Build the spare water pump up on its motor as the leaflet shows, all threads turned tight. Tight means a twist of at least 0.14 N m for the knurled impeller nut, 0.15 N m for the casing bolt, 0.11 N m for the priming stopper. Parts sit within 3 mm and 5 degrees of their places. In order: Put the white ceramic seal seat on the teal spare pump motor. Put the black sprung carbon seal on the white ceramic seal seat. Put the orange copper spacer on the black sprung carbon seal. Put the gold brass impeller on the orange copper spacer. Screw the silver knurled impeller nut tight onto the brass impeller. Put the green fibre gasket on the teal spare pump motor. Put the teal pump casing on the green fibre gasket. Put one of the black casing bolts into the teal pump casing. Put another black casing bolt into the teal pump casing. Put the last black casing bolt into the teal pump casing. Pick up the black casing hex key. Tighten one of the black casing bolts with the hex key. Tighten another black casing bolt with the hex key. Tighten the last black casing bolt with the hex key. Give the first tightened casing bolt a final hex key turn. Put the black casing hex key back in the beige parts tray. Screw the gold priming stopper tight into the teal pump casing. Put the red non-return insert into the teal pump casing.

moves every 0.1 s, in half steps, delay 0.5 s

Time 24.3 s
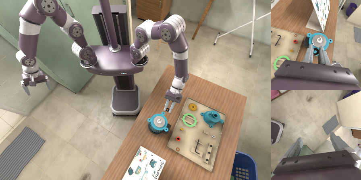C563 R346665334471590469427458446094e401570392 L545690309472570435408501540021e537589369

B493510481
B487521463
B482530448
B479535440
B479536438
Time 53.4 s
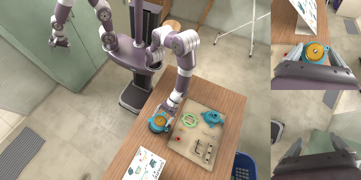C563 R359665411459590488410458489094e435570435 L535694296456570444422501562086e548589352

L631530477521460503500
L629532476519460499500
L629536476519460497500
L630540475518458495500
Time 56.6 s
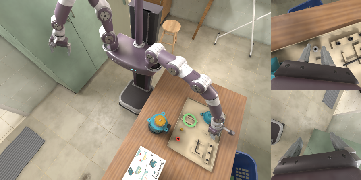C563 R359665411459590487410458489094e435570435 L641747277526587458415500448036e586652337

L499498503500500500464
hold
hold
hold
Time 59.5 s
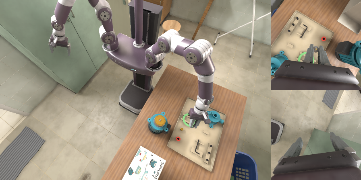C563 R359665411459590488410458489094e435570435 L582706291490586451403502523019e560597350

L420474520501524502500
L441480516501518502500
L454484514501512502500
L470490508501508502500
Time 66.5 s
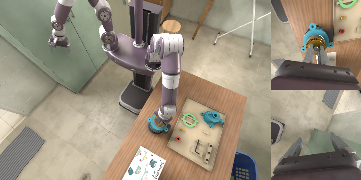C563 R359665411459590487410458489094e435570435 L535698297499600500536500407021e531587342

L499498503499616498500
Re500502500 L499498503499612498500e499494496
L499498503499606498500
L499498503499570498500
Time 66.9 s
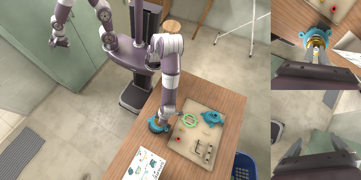C563 R359665411459590487410458489094e435570435 L535698297500600500465500406021e531587342

hold
L499498503500504500500
hold
hold
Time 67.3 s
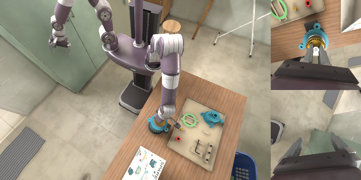C563 R359665411459590488410458489094e435570435 L535698296500600500405500467021e531586341

hold
hold
L499498503500500500510
L499498503500500500508
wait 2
L501498502500474500500
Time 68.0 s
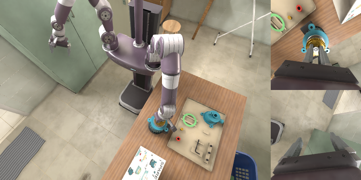C563 R359665411459590488410458489094e435570435 L535698296500600499404500472021e531586341

L501498502500430500500
L501498502501396502500
L501498502499384503500
L501498502499384503500
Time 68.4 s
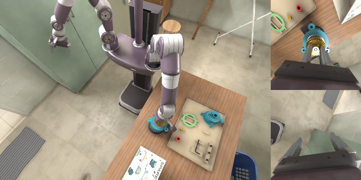C563 R359665411459591487410458489094e435570435 L535698297500600499404500472029e531586341

L501498502500384500500
L501498502501382502500
L498498501501384502500
L498498501499384503500
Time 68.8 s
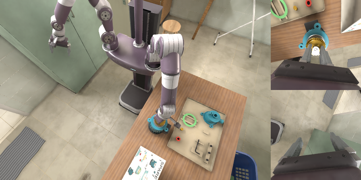C563 R359665411459591487410458489094e435570435 L535698297500600500432500427029e531586341

L501498502498384501500
L501498502500384500500
L501498502501384502500
L501500502499386503500
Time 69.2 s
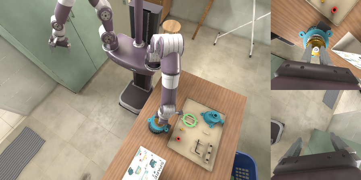C563 R359665411459591487410458489094e435570435 L535698297500600500520500402029e531587341

L501500502499382503500
L499498503499384503500
L499498503501382502500
L499498503501384502500
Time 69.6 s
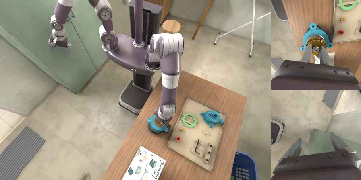C563 R359665411459591487410458489094e435570435 L535698297500600500586500450029e531587342

L501500502499384503500
L501498502498384501500
L501498502498384501500
L498498501499384503500
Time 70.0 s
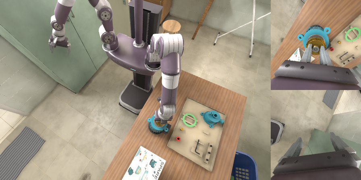C563 R359665411459590487410458489094e435570435 L535698297500600500595500532029e531587342

L500498500499384503500
L501498502501384502500
L501498502501384502500
L501498502498384501500
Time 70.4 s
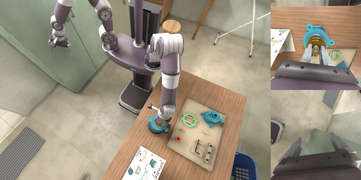C563 R359665411459590487410458489094e435570435 L535698297500600500539500592029e531587342

L501498502498384501500
L499498503498408501500
L498498501500452500500
hold
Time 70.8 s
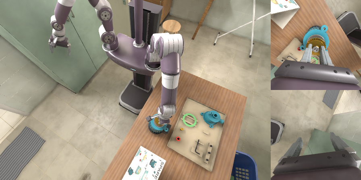C563 R359665411459591487410458489094e435570435 L535698297500600500457500590029e531587342

hold
hold
hold
hold
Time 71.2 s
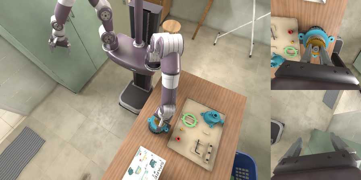C563 R359665411459591487410458489094e435570435 L535698297500600499413500550029e531587342

L504498502
hold
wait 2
L499498503500500500471
hold
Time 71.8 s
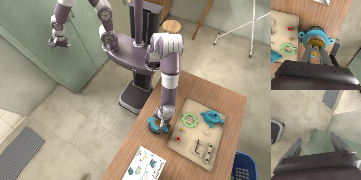C563 R359665411459591487410458489094e435570435 L535698297500600500412500548029e531587342

hold
hold
L501500502500526500500
L501500502500570500500
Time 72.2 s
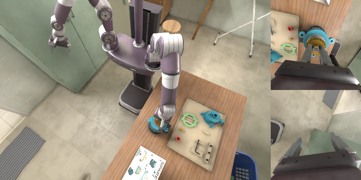C563 R359665411459591487410458489094e435570435 L535698297500600500412500548021e531587342

L501500502499604498500
L501500502499616498500
L501500502499616498500
L501500502499616498500
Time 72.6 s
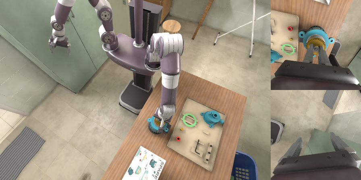C563 R359665411459591487410458489094e435570435 L535698297500600500416500554021e531587342

L501500502499616498500
L499500503499618498500
L499500503499616498500
L501500504501616497500
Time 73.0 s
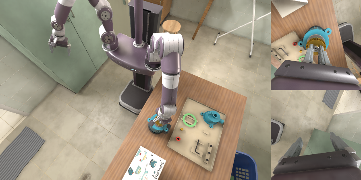C563 R359665411459591488410458489094e435570435 L536698297499600500479500598021e531587342

L501500504501616497500
L501500504501618497500
L501500504501618497500
L501500504501618497500
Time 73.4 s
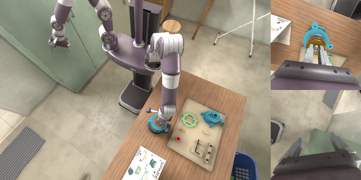C563 R359665411459591488410458489094e435570435 L536698296499600500559501581021e531587342

L502500503501618497500
L502500503499618496500
L503500505499616496500
L503500505499616496500
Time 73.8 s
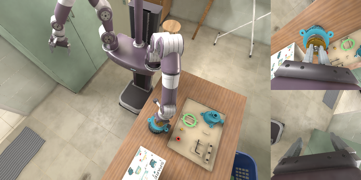C563 R359665411459591488410458489094e435570435 L535698296499600499600501499021e531587342

L503500505499616496500
L502500503498616497500
L504500502499616498500
L504500502499616498500
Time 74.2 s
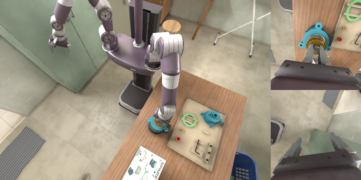C563 R358665411459591488410458489094e435570435 L535698296499600500573500431021e531587342

L504500502499618498500
L504500502498618497500
L504500502498618497500
L504500502499616498500
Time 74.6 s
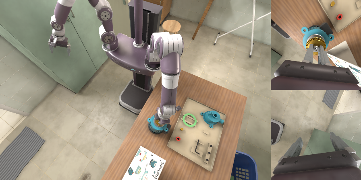C563 R358665411459591487410458489094e435570435 L535698297499600500487500401021e531587342

L504500502501590497500
L503500501501546497500
hold
hold
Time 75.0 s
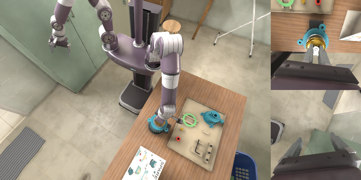C563 R358665411459591487410458489094e435570435 L535698297499600499417499445021e531587342

hold
L503500501499500498510
L503500501499500498508
hold
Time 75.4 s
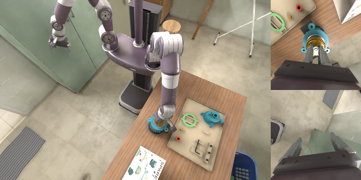C563 R359665411459591487410458489094e435570435 L535698297500600500404500473021e531587342

L501498502
L501498502500474500500
L499498503501430502500
L499498503499396503500
L501498502498384501500
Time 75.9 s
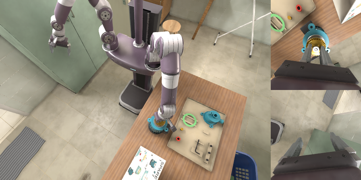C563 R359665411459591487410458489094e435570435 L536698297500600500404500473029e531588342

L501498502500382500500
L501498502501384502500
L501498502499382503500
L501498502499384503500
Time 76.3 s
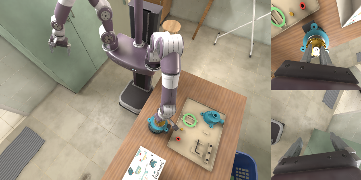C563 R359665411459591487410458489094e435570435 L535698297500600500417500444029e531587342

L499498503501384502500
L498498501501384502500
L500500500501382502500
L501500502498382501500
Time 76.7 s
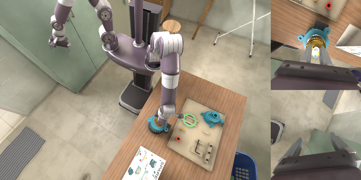C563 R359665411459591487410458489094e435570435 L536698297500600500498500400029e531587342

L501498502498384501500
L499498503499384503500
L501498502499384503500
L501498502501384502500
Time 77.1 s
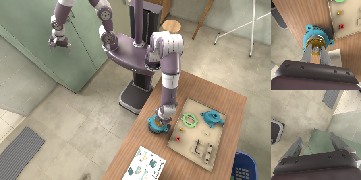C563 R359665411459590487410458489094e435570435 L535698297500600500566500425029e531588342

L500498500501384502500
L498500501499384503500
Re500502500 L499498503498382501500e501494494
L501498502499384503500
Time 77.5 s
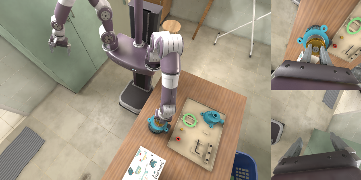C563 R359665411459591487410458489094e435570435 L536698297500600499600500500029e531588342

L501498502499384503500
L501500502499382503500
L501498502500384500500
L501498502500384500500
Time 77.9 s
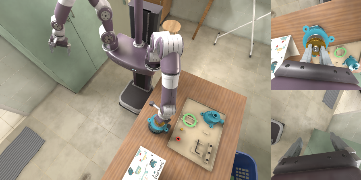C563 R359665411459591488410458489094e435570435 L535698297500600500558500581029e531587342

L499498503498384501500
L499498503499384503500
L501498502499408503500
L501498502500454500500
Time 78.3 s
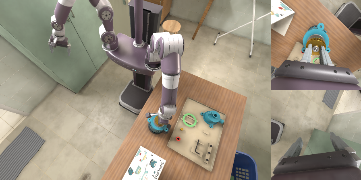C563 R359665411459590487410458489094e435570435 L536698297500600500488500599029e531587341

hold
hold
hold
L500500500500500500471
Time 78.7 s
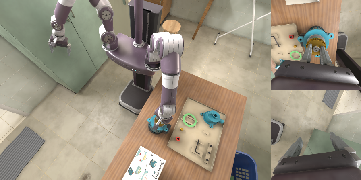C563 R359665411459591487410458489094e435570435 L536698297500600500419500558029e531587342

hold
hold
L501498502
L501498502500526500500
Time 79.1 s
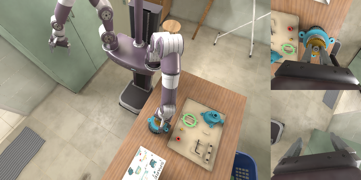C563 R359665411459591487410458489094e435570435 L536698297500600500413500549029e531587342

L501498502500570500500
L501498502499604498500
L501498502499616498500
L501498502499618498500
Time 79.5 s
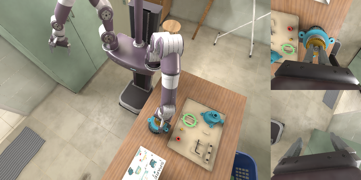C563 R359665411459591487410458489094e435570435 L535698297500600500413500549021e531587342

L501498502499616498500
L501498502499618498500
L499498503499616498500
L499498503499616498500
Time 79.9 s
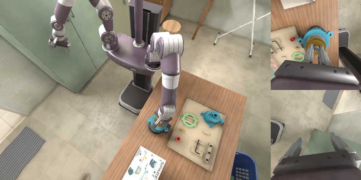C563 R359665411459590488410458489094e435570435 L536698297500600500469500595021e531587342

L501498504499616498500
L501498504501616497500
L501498504501618497500
L501498504501616497500
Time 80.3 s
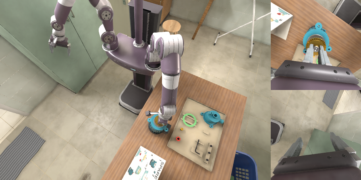C563 R359665411459591488410458489094e435570435 L536698296500600500541500591021e531587342

L501498504501616497500
L502498503501616497500
L502498503499616496500
L503498505499616496500
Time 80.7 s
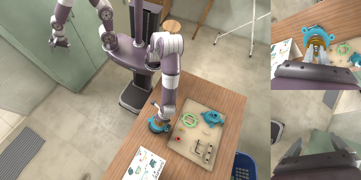C563 R359665411459591488410458489094e435570435 L535698296499600499596501529021e531587342

L503498505499618496500
L502498503499618498500
L502498503499616498500
L504498502498616497500
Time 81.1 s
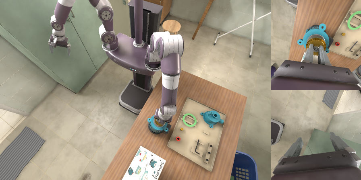C563 R358665411459591488410458489094e435570435 L535698296499600500586501448021e531587342

L504498502498618497500
L504498502498616497500
L504498502499618498500
L504498502499616498500
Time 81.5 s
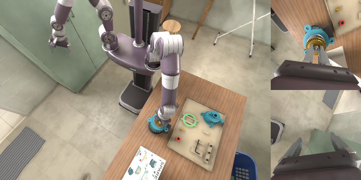C563 R359665411459591488410458489094e435570435 L535698297499600500518500402021e531588342

L504498502499616498500
L503498501499592498500
L503498501499546498500
L503498501499512498500
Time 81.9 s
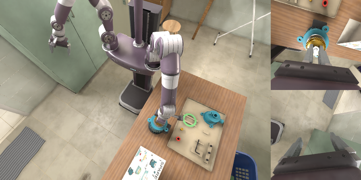C563 R358665411459591488410458489094e435570435 L535698297500600500438500422021e531588342

hold
hold
L503498501499500498510
L503498501499500498509
